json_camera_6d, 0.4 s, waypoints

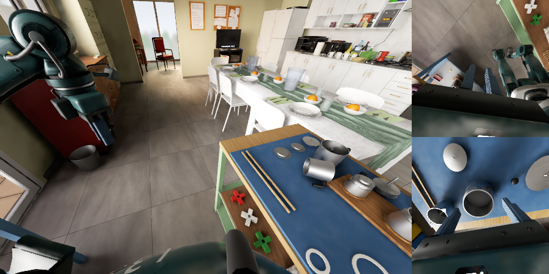R 671 478 -7, -3 77 63, 94 -20 28, 95. L -257 1 350, -1 79 62, 82 36 -44, 23. Base. Head 11 39. Camera 1314, 0 -78 -62
{"right": {"position": [0.671, 0.478, -0.007], "rotation": [-0.340, -0.601, 0.723, 0.940, -0.197, 0.279], "gripper": 0.095}, "left": {"position": [-0.257, 0.001, 0.350], "rotation": [0.572, -0.503, 0.648, 0.820, 0.359, -0.445], "gripper": 0.023}, "base": [0.000, 0.000, 0.000], "head": [0.188, 0.672]}

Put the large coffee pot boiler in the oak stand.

{"right": {"position": [0.668, 0.491, -0.003], "rotation": [-0.340, -0.601, 0.723, 0.940, -0.197, 0.278], "gripper": 0.095}, "left": {"position": [-0.257, 0.001, 0.350], "rotation": [0.572, -0.503, 0.648, 0.820, 0.359, -0.445], "gripper": 0.023}, "base": [0.000, 0.000, 0.000], "head": [0.188, 0.672]}
